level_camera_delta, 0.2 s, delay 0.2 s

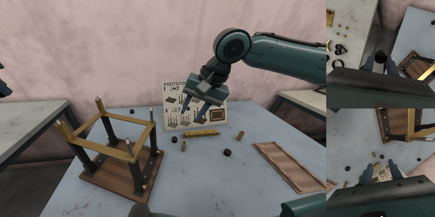R 95 222 301, -23 96 13, -92 -26 30, 44. L -511 144 313, -21 93 31, 97 16 20, 31. Base. Head -10 34. Camera 502, 0 56 83, 100 0 0

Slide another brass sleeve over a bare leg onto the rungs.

R598555537490528495500 L500500500500500500471 E501500
